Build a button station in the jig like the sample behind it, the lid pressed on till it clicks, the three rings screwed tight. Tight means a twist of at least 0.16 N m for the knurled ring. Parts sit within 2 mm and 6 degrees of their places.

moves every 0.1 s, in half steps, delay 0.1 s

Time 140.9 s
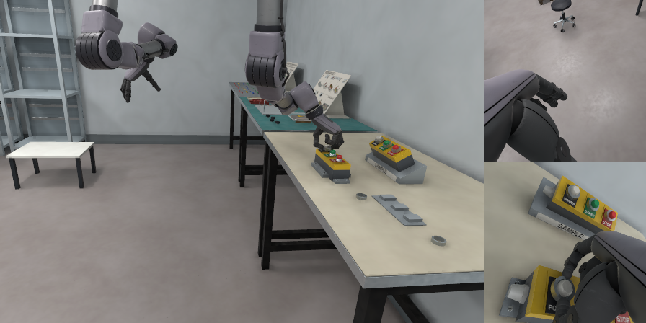C520 R587590531500600501596501471013t515526608i523565609m505544567r489540559l473538554e522516470 L412550567523592533595472513096t515512623i526395624m505394625r484394622l460398603e413510474

R496500500498588501500
R496500500498588501500m500500497r500501498l500501498
R497500502498588501500
R497500502497582502500
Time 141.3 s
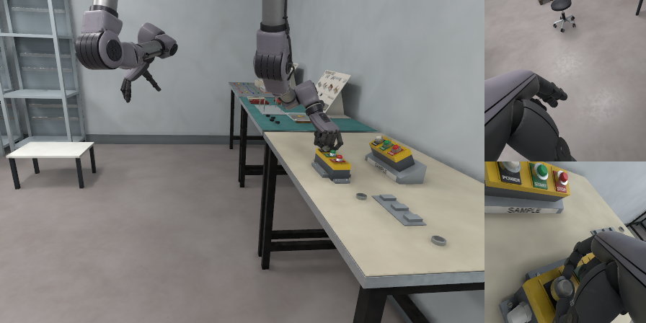C520 R586590532500600501551501414013t515526608i523565609m505544563r488541557l473539552e530512490 L412550567523592533595472513096t515512623i526395624m505394625r484394622l460398603e413510474

R498500501497552502500m500501499r500502499l500501499
hold
hold
hold
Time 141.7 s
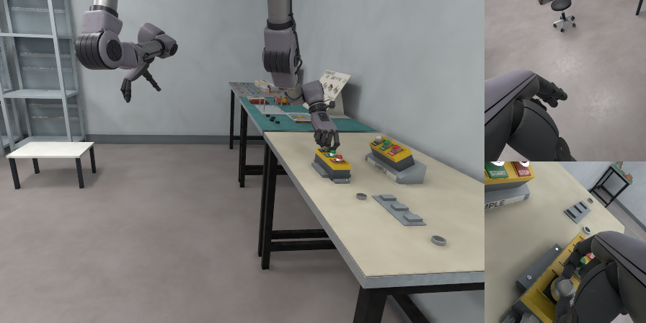C520 R586590532500600500531500405013t515526608i523565610m505545562r488543556l472540551e534509496 L412550567523592533595472513096t515512623i526395624m505394625r484394622l460398603e413510474

hold
hold
R498500501
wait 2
R498500501500494500500t502504499i500496499
R500500500500478500500t500499500i500499500
R501502497501440502500i500501500
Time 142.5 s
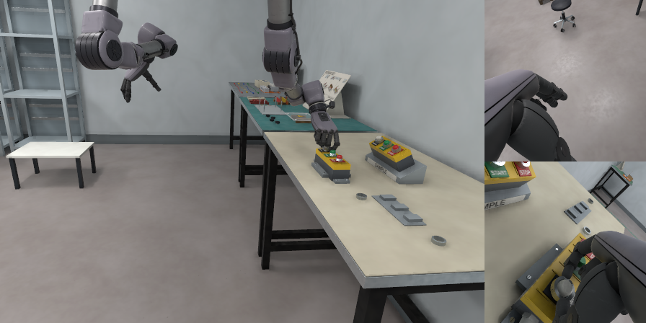C520 R585590532500600500532500405014t515526608i523565610m505545562r488543556l472540551e534509496 L412550567523592533595472513096t515512623i526395624m505394625r484394622l460398603e413510474

R502502496503402501500
R501502494502382499500t499499500i500501500
R503500498501378497500t500498500i500501500
R506500501502380499500t500497500i500502500
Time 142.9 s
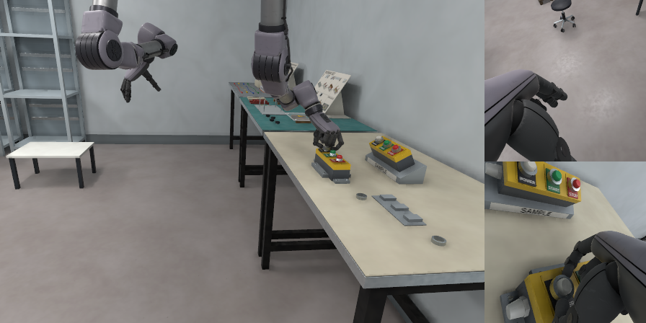C520 R586590531499600500582501442016t515525608i523567610m505545562r488543556l472540551e525515480 L412550567523592533595472513096t515512623i526395624m505394625r484394622l460398603e413510474

R506500501502380499500t500498500i500502499
R504500500502380499500i500502499
R504498502502384499500i500501500
R505496504503390501500m500500501
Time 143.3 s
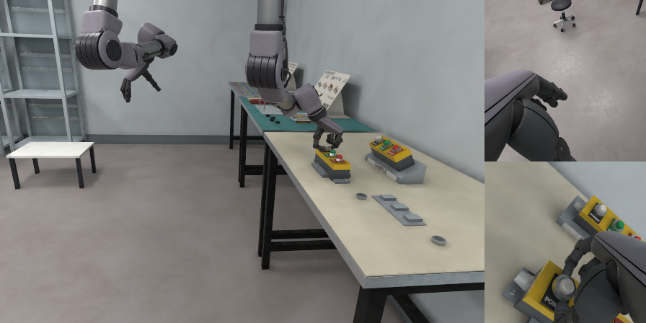C520 R587590532499600498594501535020t515522608i523570609m505545562r488543556l472540551e524516456 L412550567523592533595472513096t515512623i526395624m505394625r484394622l460398603e413510474

R505496504503398501500m500499504r500499503l500499503
R504498502504420500500t501501500m500498507r500497506l501498505
R501498502504458500500m500498507r500498508l501498506
R499498503m500500506r500499506l500499505
